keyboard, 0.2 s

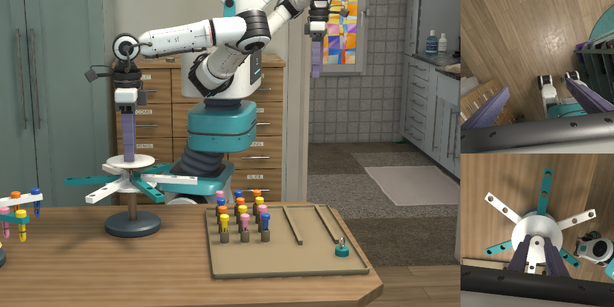R -243 432 1635, 0 100 0, -4 0 100, 31. L 288 328 2317, 0 100 0, -20 0 -98, 128. Base. Camera 620, 0 25 97, 100 0 0

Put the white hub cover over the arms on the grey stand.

R> f1 x31
